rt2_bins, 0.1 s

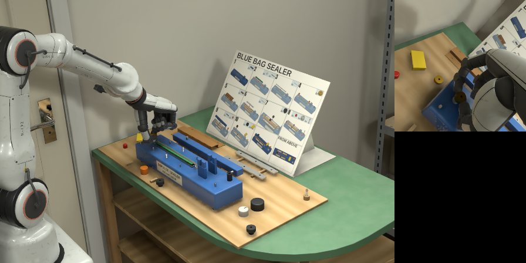R 584 212 77, 2 0 -100, 96 27 2, 0, tips 12 51 154, 37 81 156, 9 63 99, -14 58 88, -31 58 79. Base. Camera -321 -1293 960, 52 73 -44, 80 -60 -5

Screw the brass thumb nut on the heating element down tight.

0 128 128 128 128 128 128 255 129 127 128 127 129 128 128 128 128 128 128 128 128 128 128 128 128 128
